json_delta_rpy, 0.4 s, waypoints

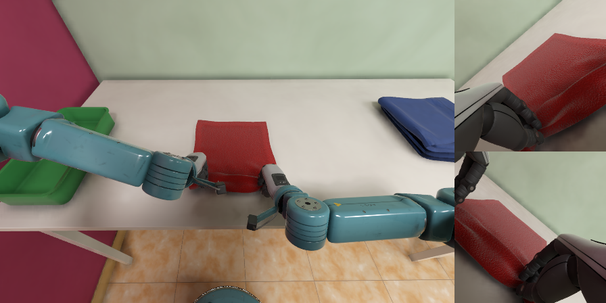R 436 -104 822, 29 9 -95, 96 0 29, 3, tips 15 36 125, 22 54 126, 4 54 125. L 441 69 838, -1 -8 -100, -100 0 1, 1, tips 14 -38 125, 21 -54 126, 4 -55 126. Base. Head 0 50. Camera 172 0 1292, 64 0 -77, 0 -100 0

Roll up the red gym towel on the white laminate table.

{"right": {"position": {"x": 1.3, "y": -2.1, "z": 5.5}, "rotation": {"roll": -0.4, "pitch": 12.9, "yaw": 0.0}, "grip": 0.00, "thumb": {"thumb_x": 2.2, "thumb_y": 17.8, "thumb_z": -6.6}, "index": {"index_x": -1.4, "index_y": -12.4, "index_z": -4.9}, "middle": {"middle_x": 0.3, "middle_y": -4.6, "middle_z": -1.8}}, "left": {"position": {"x": 1.8, "y": -0.2, "z": 2.1}, "rotation": {"roll": 0.0, "pitch": 2.2, "yaw": 0.0}, "grip": 0.00, "thumb": {"thumb_x": 2.2, "thumb_y": -17.8, "thumb_z": -6.2}, "index": {"index_x": -0.9, "index_y": 10.2, "index_z": -4.0}, "middle": {"middle_x": 1.0, "middle_y": 6.1, "middle_z": -2.5}}}
